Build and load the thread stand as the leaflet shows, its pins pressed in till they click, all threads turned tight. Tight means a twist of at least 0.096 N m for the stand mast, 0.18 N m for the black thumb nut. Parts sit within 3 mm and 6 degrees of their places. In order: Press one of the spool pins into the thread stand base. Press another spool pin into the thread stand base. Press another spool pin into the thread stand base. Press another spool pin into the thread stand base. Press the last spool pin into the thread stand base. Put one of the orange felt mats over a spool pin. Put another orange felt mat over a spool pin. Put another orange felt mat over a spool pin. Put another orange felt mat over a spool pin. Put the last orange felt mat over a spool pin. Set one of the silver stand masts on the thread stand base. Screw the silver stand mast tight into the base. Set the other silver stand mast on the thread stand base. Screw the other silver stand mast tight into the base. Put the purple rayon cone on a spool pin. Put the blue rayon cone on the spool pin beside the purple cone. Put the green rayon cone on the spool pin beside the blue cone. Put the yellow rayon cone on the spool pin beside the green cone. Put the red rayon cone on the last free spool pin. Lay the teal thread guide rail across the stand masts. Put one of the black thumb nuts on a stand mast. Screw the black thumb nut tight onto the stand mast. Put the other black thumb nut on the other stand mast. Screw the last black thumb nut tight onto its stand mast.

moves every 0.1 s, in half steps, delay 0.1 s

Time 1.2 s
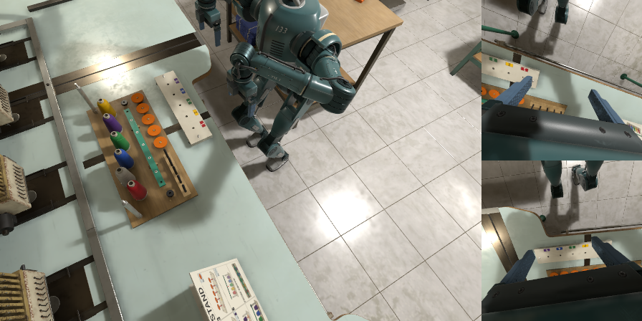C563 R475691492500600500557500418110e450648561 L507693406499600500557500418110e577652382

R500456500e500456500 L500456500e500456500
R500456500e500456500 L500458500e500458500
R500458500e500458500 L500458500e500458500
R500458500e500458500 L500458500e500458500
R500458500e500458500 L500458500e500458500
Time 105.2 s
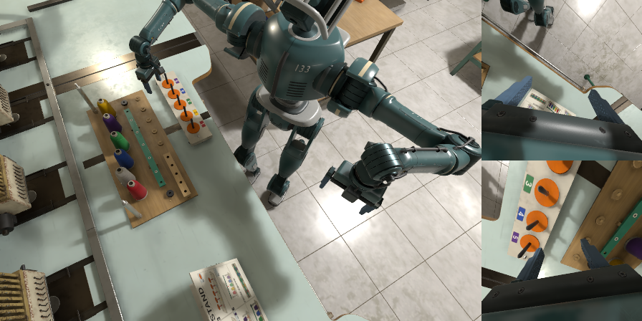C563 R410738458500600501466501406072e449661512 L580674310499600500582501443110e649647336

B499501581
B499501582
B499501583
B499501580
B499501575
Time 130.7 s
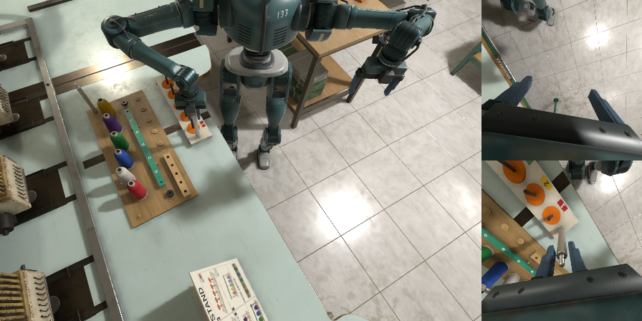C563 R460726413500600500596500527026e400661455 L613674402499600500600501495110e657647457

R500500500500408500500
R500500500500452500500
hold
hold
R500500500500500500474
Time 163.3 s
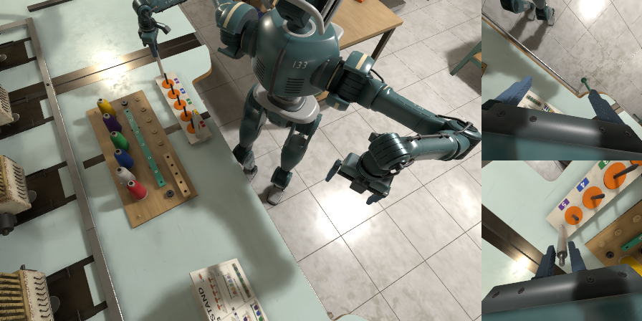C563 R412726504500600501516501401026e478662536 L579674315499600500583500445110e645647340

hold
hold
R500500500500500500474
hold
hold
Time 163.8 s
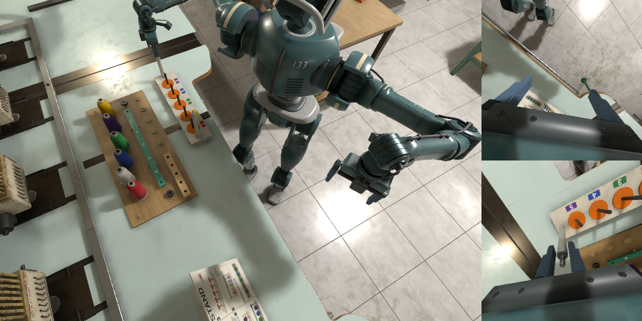C563 R412726503500600501528501404018e478663536 L579674315499600500583501445110e645647340

hold
R498500502502526500500
R498500502500570500500
R498500502500604500500e500504500
R498500502500616500500
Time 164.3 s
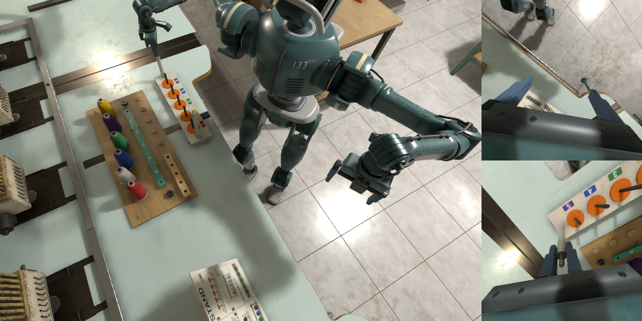C563 R412726503500600501498501400017e478663536 L579674315499600500583501445110e645647340

R500500502500618500500e500506500
R498500502500620500500e500506500
R498500500500620500500e496508498
R498500500500618500500e496506498
R498500500500618500500e500508500
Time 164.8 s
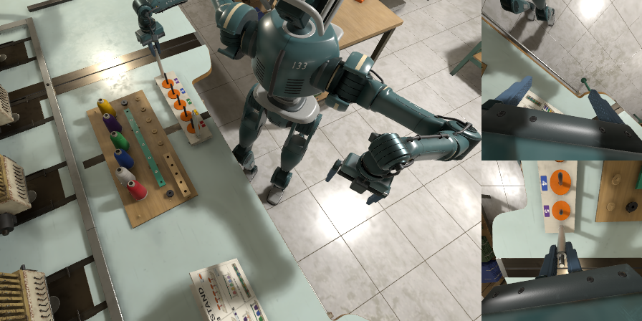C563 R412726503500600501418501443017e478664536 L579673315499600500583501445110e644648340

R498500500500618500500e502512500
R498500500500618500500
R498500500500618500500e500506500
R498500500500618500500
R498500500500618500500e502512500
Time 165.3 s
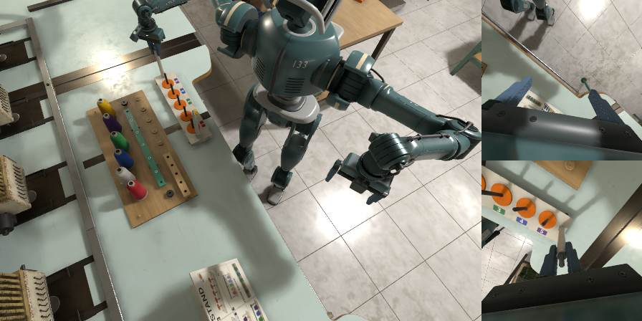C563 R412726503501600501414500552017e478666536 L579674315499600500583501445110e644648340

R498500500500616502500
R498500502500618502500e504514500
R496500502500618502500
R496500502500618502500e504514500
R496500502500616502500
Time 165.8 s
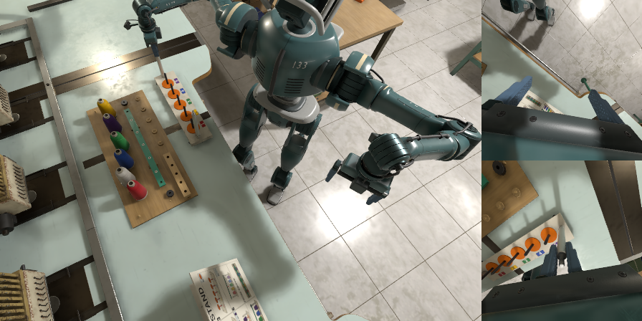C563 R412726503501600501502499600017e478669535 L579674315499600500583501445110e645647340

R496500502500616502500e504512500
R496500502500618502500e500512498
R496500502500618502500e502518498
R496500502502618502500
R496500502502618502500e500512498
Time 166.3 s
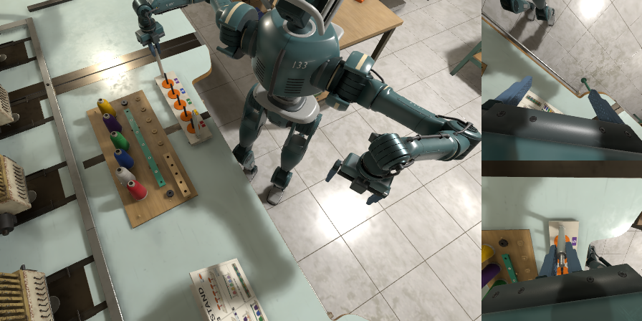C563 R412726503501600500587499550017e479672535 L579674315499600500583501445110e645648340

R498500504502618502500e502516498
R498500504502618502500
R498500504502618502500e502514498
R498500504502618502500
R498500504502592500500e500518496
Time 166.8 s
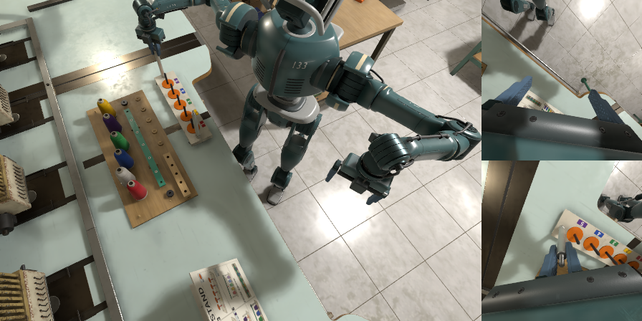C563 R412726503500600500586500450017e479676535 L579674315499600500583501445110e644648340

R498500504502548500500
hold
hold
R498500504502500500510
R498500504502500500509
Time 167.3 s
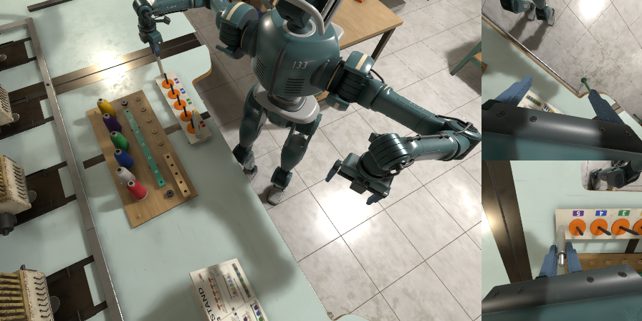C563 R412726503500600500566500425017e479677534 L579674315499600500583501445110e645647340

hold
hold
R500498498500492500500
R500500498500454500500
R500500500500410500500e502486504
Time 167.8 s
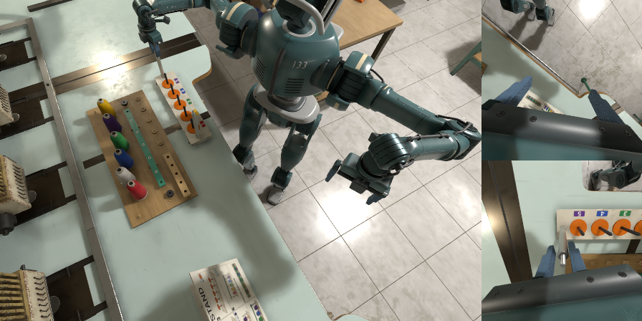C563 R412726504500600501567500426026e479677534 L579674315499600500583501445110e645647340

R500500500500388500500
R500500500500384500500e498486502
R500500500500382500500
R500500500500384500500e500488502
R500500500500384500500
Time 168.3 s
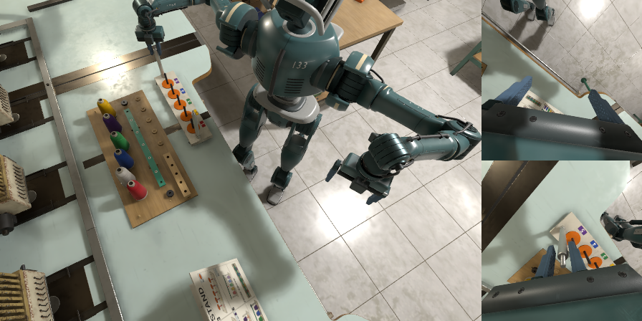C563 R412726504500600501598500519026e479672535 L579674315499600500583500445110e644648340

R500500500500382500500e498492500
R500500500500382500500
R500500498500382500500e498494500
R500500500500384500500
R500500500500384500500e498494500
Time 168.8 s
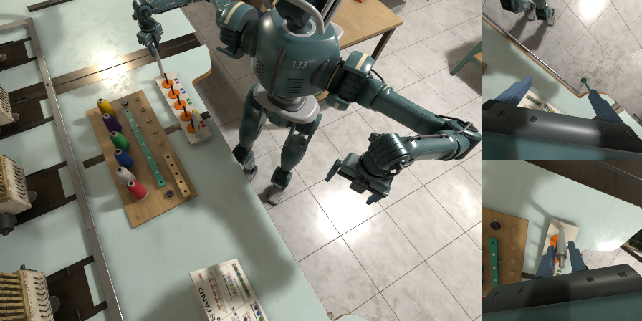C563 R412726503500600501542499591026e479670535 L579674315499600500583500445110e645647340

R500500500500382500500
R500500500500384500500e498492500
R500500500500384500500
R500500500500384500500e498490500
R500500500500382500500e500496500
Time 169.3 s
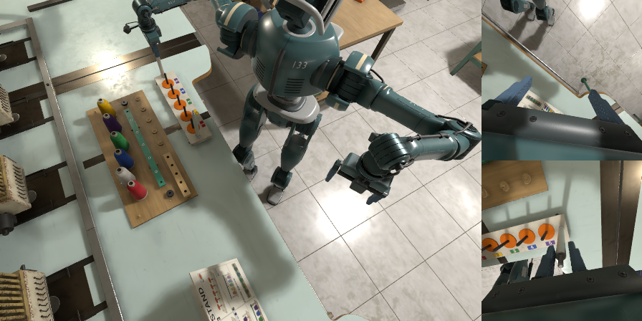C563 R412726504501600501435500576026e478666536 L579674315499600500583501445110e644647340

R500500500500382500500
R502502500500382500500e500494500
R500500500500384500500
R500500500500384500500e500496500
R500500500500382500500
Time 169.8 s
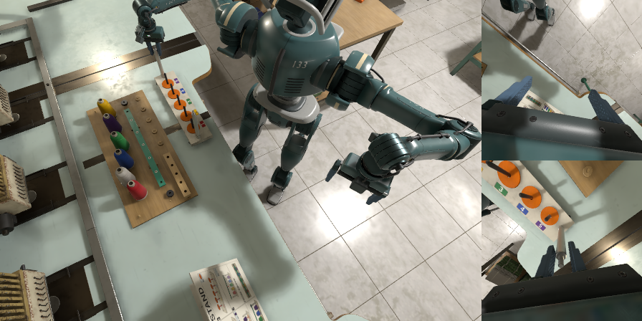C563 R412726503500600501401501483026e478665536 L579674315499600500583500445110e645647340

R500500500500382500500e498492500
R500500500500382500500e500498500
R500500500500384500500
R500500500500384500500e500494500
R500502500502382500500
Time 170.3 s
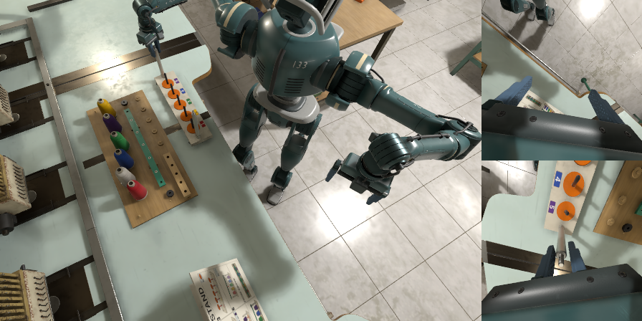C563 R412726504500600501465501406026e478663536 L579673315499600500583500445110e645647340

R500500500502390500500e500498500
R500500500500428500500
R500500500
hold
R500500500500500500474
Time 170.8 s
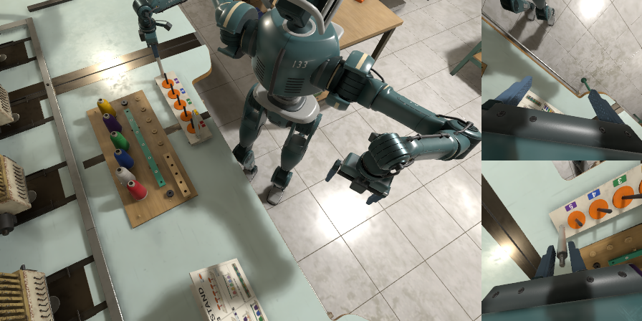C563 R412726503500600501527501404026e478663536 L579674315499600500583500445110e645647340

hold
hold
R500500502
R500500502502508500500
R500500502502546500500
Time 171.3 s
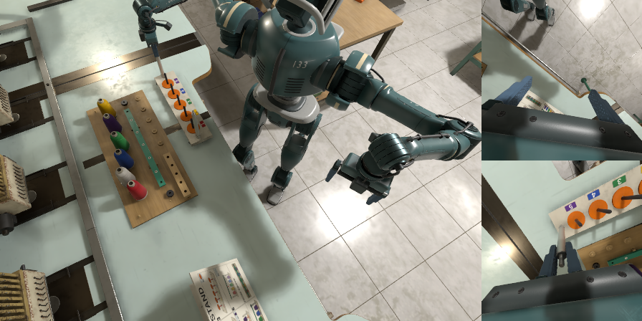C563 R412726503500600501527501404017e478663536 L579674315499600500583501445110e645647340

R500500502500590500500e500502500
R500500502500614500500e500506500
R500500502500616500500e500508500
R500500500500616500500e500506500
R500500500500618500500e498510498
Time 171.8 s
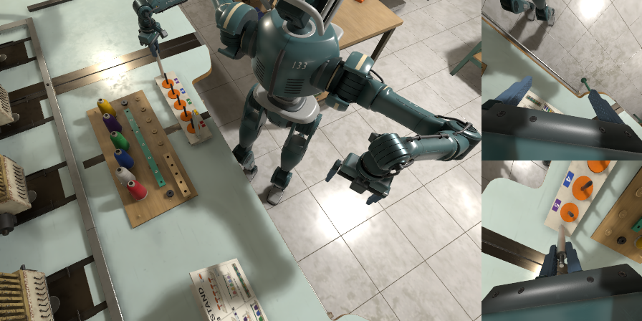C563 R412726503500600501447501415017e478664536 L579674315499600500583501445110e644648340

R500500500500618500500
R500500500500618500500e500504500
R500500500500616500500e500508500
R498500500500616500500
R498500500500616500500e500506500
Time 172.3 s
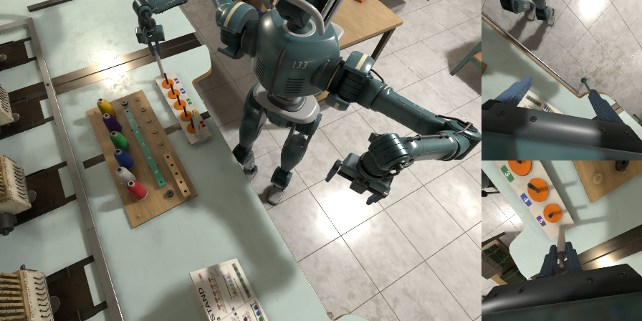C563 R412726504501600501400501502017e478665536 L579674315499600500583501445110e644648340

R498500500500618500500e502514500
R498500500500618500500
R496500500500618502500e502508500
R496500500500618502500
R496500500500618502500e502510500
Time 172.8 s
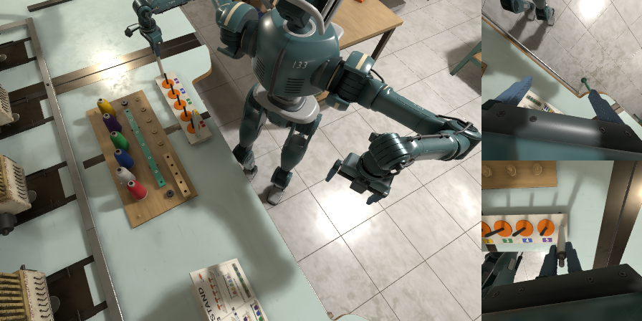C563 R412726503501600501452500588017e478667536 L579674315499600500583501445110e645647340

R496500500500618502500e504516500
R496500502500618502500
R496500502500616502500e504512500
R496500502500618502500
R496498502500618502500e500512498
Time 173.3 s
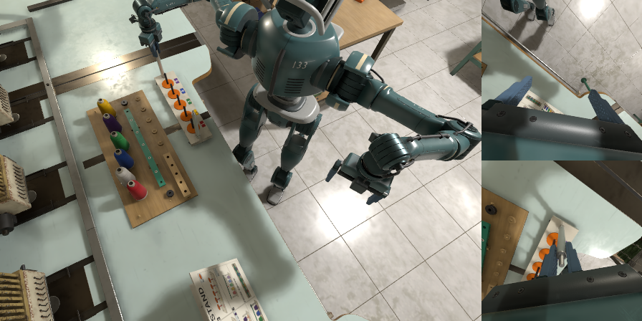C563 R412726503501600500551499586017e479670535 L579674315499600500583501445110e645648340

R496498502502618502500e500514498
R496498504502618502500
R496498504502618502500e502516498
R496498504502618502500
R496498504502618502500e502516498
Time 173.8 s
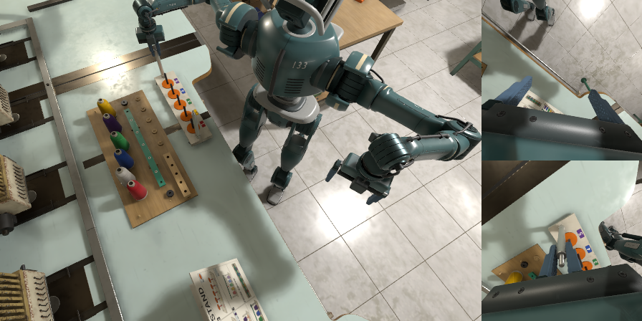C563 R412727503501600500600499509017e479673535 L579674315499600500583501445110e644647340

R498498504502618502500
R498498504502610502500e502514498
R498498504502572500500
hold
hold
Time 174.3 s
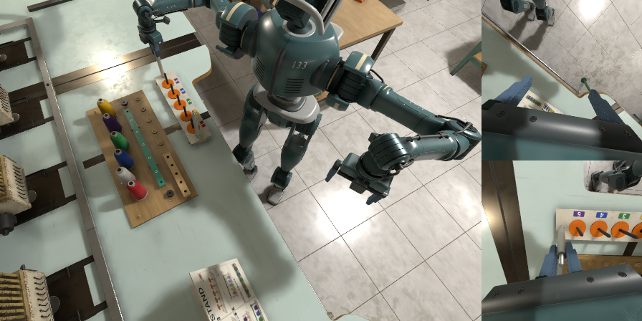C563 R412727503500600500566500425017e479676534 L579674315499600500583501445110e644647340

R498498504502500500500
R500498504502500500510
R500498504502500500509
hold
hold
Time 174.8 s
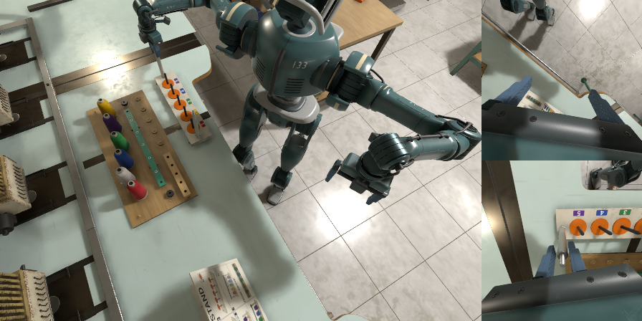C563 R412726503500600501565500424026e479676534 L579674315499600500583500445110e644647340

R500500500500492500500
R500500500500452500500e500498500
R500500500500410500500
R500502500500388500500e500490502
R500500500500384500500
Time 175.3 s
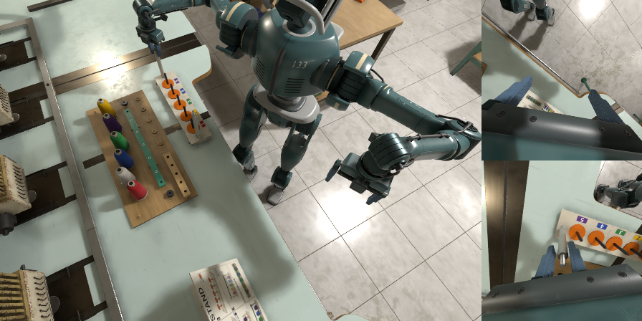C563 R412726503500600501594500467026e479674535 L579674315499600500583501445110e645647340

R500500500500382500500e498486502
R500500500500382500500
R500500498500382500500e500488502
R500500500500384500500
R500500500500382500500e498492500
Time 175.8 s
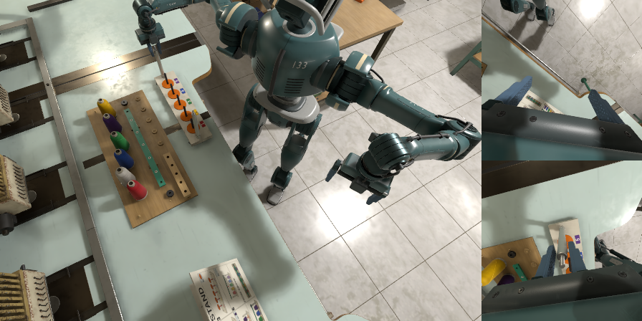C563 R412726503500600501576499565026e479671535 L579673315499600500583501445110e645647340

R500500500500382500500
R500500498500382500500e498494500
R500500500500384500500
R500500500500384500500e498492500
R500500500500382500500
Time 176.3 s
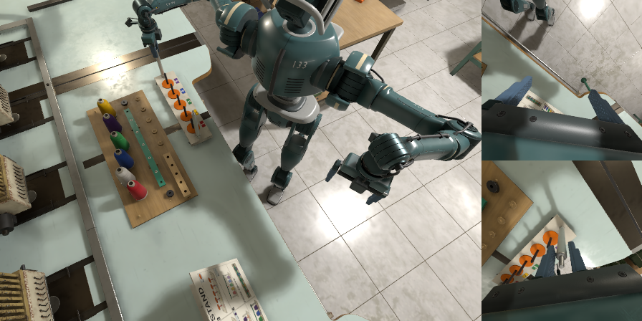C563 R412726503501600501482499598026e478668536 L579674315499600500583500445110e645647340

R500500500500382500500e498494500
R500500500500382500500
R500500500500384500500e500498500
R500500500500384500500
R500500500500382500500e500496500
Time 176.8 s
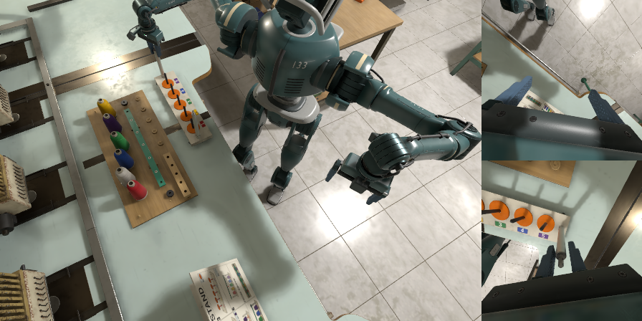C563 R412726503501600501410500544026e478666536 L579673315499600500583501445110e644647340

R500500500500382500500
R500500500500382500500e500496500
R500500500500384500500
R500500500500384500500e498492500
R500500500500382500500e500496500
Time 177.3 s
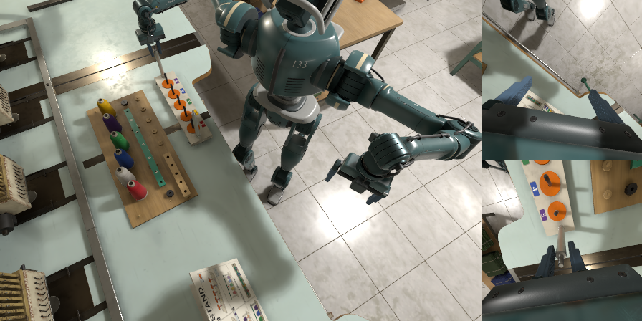C563 R412726503500600501417501444026e478664536 L579674315499600500583500445110e645647340

R500500500500382500500
R500500500500382500500e500494500
R500502500502382500500
R500500500502390500500e500498500
R500500500500430500500
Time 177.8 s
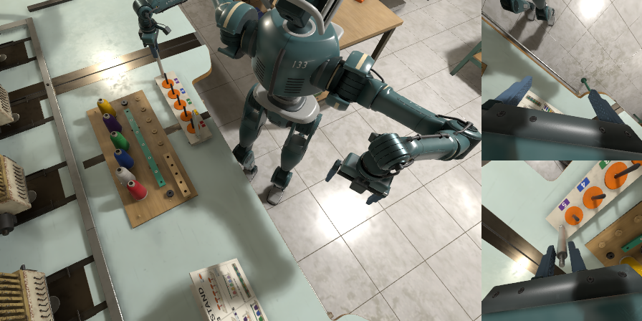C563 R412726503500600502516502401026e478662536 L579674315499600500583501445110e645647340

R500500500500472500500
hold
R500500500500500500474
R500500500
hold
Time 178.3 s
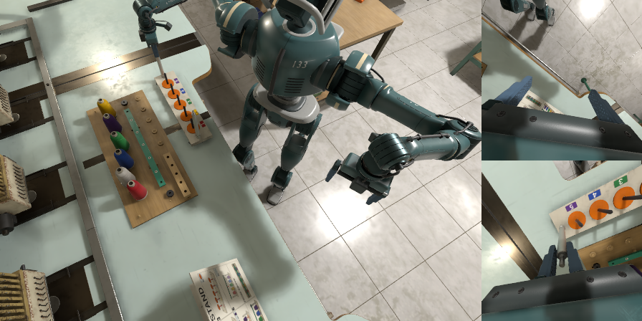C563 R412726503500600501528501404017e478662536 L579674315499600500583501445110e645647340

hold
R500500502500508500500
R500500502500542500500
R500500502500578500500e500504500
R500500502500598500500
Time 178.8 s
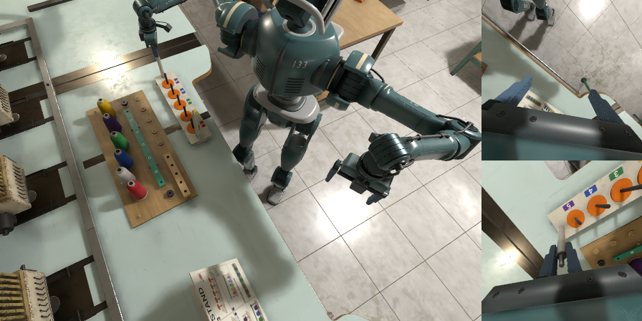C563 R412726503500600501501501400017e478662536 L579674315499600500583501445110e645647340

R500500502500604500500e500506500
R500500500500604500500
R500500500500604500500e500506500
R500500500500604500500e502512500
R500500500500604500500
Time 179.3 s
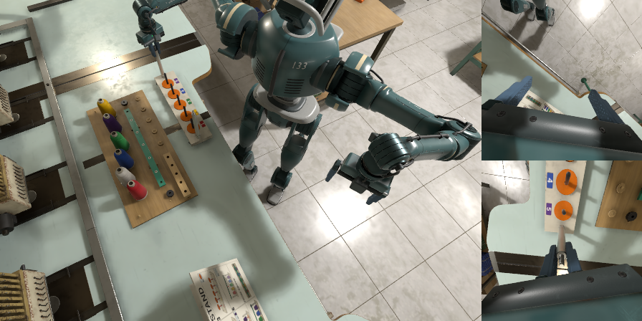C563 R412727503500600502421501439017e478664536 L579673315499600500583501445110e644648340

R500500500500602500500e500504500
R500500500500604500500
R498500500500604500500e500508500
R498500500500602500500
R498500500500600502500e502510500
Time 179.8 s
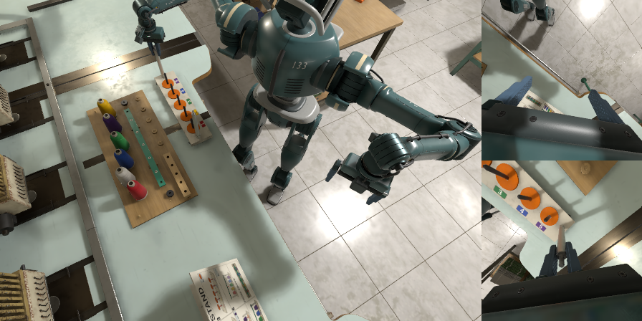C563 R412727504501600501403501526017e478665536 L579674315499600500583501445110e644648340

R498500500500598502500
R498500500500596500500e502510500
R498500500500596500500
R498500500500596500500e502510500
R498500502500592500500
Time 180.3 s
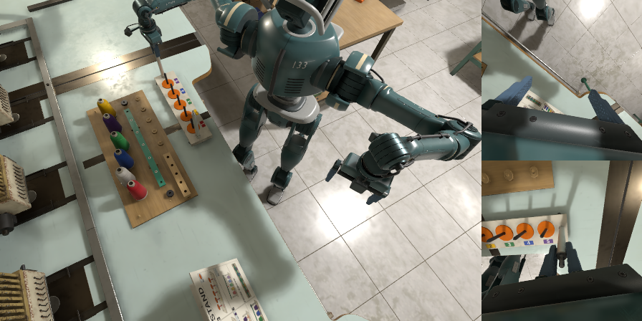C563 R412727503501600501447500585018e478667536 L579674315499600500583501445110e644647340

R498500502500560500500
hold
hold
hold
R500500502500502500513
hold
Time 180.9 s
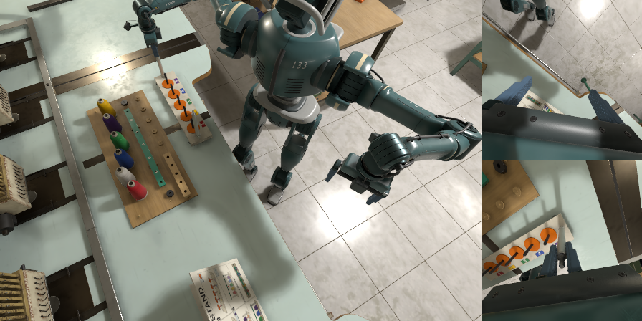C563 R412727503501600501478499598017e478667536 L579674315499600500583501445110e644648340

hold
hold
R500492500e502508500
R500476500
R500454498
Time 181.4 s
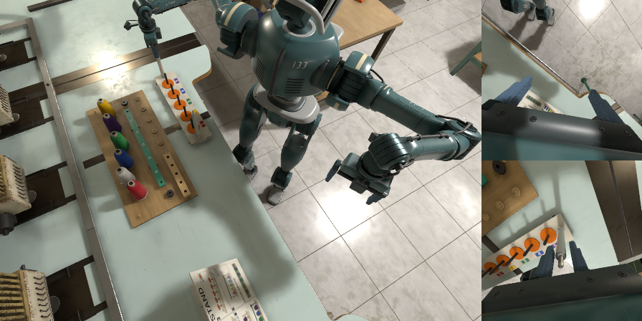C563 R412726504501600501479499598030e478668536 L579674315499600500583501445110e644647340

R500432498
R493426490500494500528
R487438477500486500500e471490492
R482462467500476500500
R478484463500466500500
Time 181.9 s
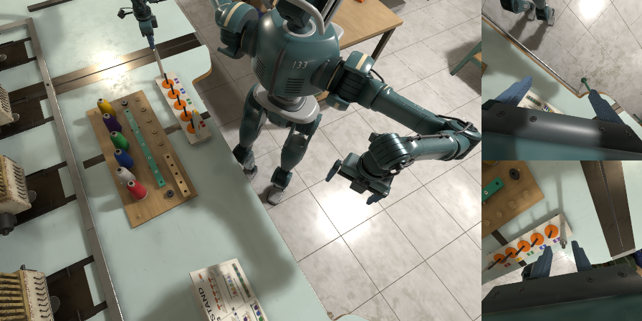C563 R411711501501600501475499597042e476665535 L579674315499600500583501445110e645647340

R478502463500462500500
R476512457500460500500
R473516455500462500500e459502482
R473516453500462500500e455504479
R473514453500460500500
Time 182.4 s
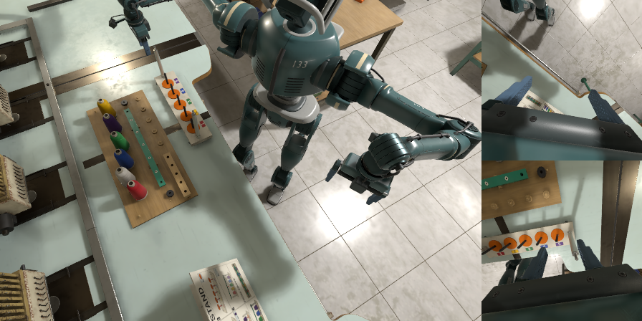C563 R405711491501600501445500584058e466663531 L579674315499600500583501445110e645647340

R473514453500460500500
R473514455500462500500
R473516455500462500500
R473516455500460502500
R473516455500460502500
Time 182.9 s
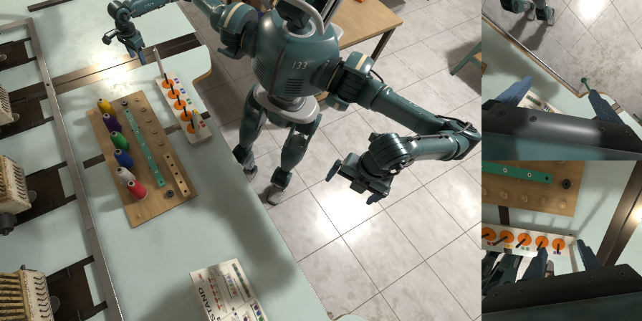C563 R397715478501600501418500557058e453662524 L579674315499600500583500445110e644648340

R473514455500462500500
R473514453500462500500
R473516453500462500500
R473516455500460500500
R473514455498460500500
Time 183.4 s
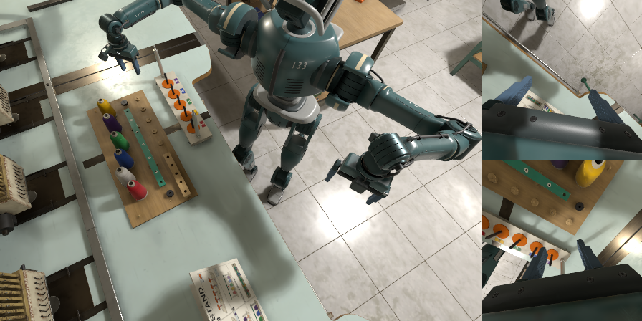C563 R390719466500600502403500525058e443661515 L579674315499600500583500445110e644648340

R473514453498462500500
R473516453500462500500
R473516453500462500500
R473514455500460500500
R473514455500460502500
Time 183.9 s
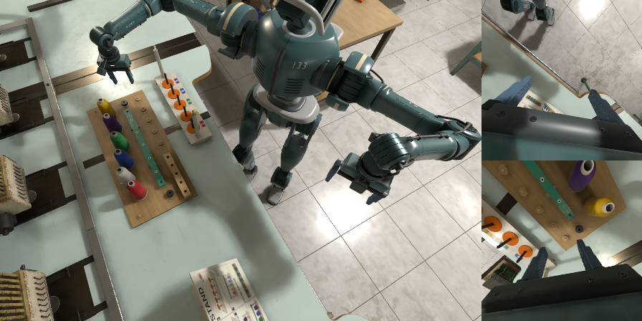C563 R383723454501600501401501490058e435661504 L579674315499600500583500445110e644648340

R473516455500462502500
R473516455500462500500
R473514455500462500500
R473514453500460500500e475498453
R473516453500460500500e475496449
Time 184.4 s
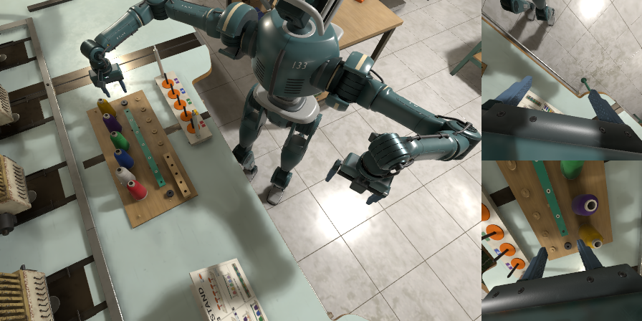C563 R376727443500600502410501456058e428662492 L579674315499600500583500445110e644648340

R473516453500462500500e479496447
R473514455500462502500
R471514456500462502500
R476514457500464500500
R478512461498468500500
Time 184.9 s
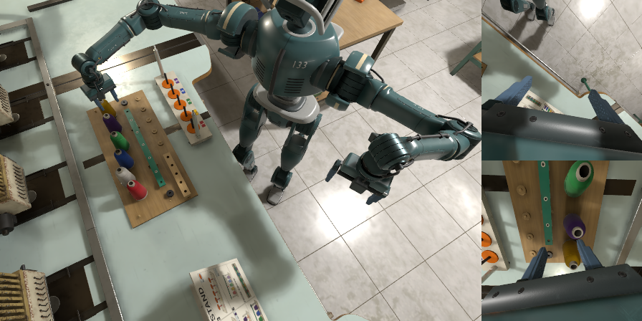C563 R370731432500600502429501430058e424662480 L579674315499600500583500445110e645647340

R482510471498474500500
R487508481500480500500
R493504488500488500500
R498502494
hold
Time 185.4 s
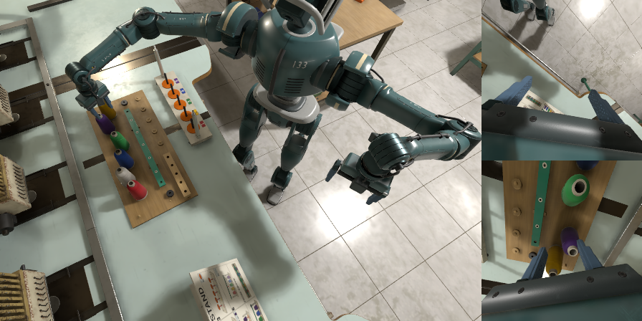C563 R366733425500600501445501416058e423663471 L579674315499600500583500445110e645647340

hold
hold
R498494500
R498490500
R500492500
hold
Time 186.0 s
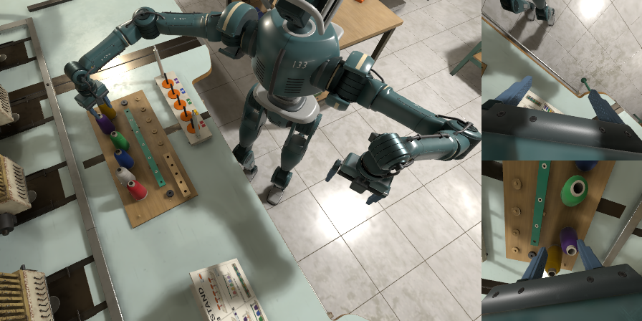C563 R366732425500600501445501416058e423663471 L579674315499600500583501445110e645647340

hold
hold
B499499505
B497498518
B494497536
B491496552
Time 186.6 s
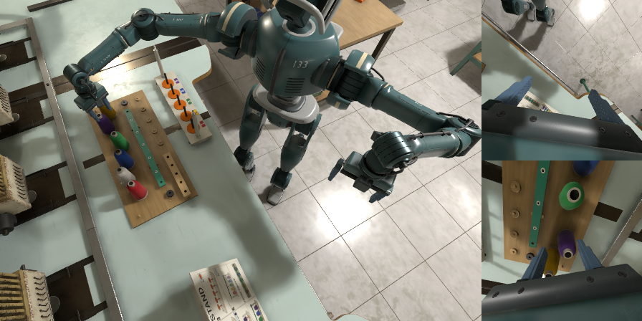C563 R367732417500600501449501414058e421663466 L585674318499600500586500449110e649647345

B489496562
B489495563
B490496557
B493497543
B496498525
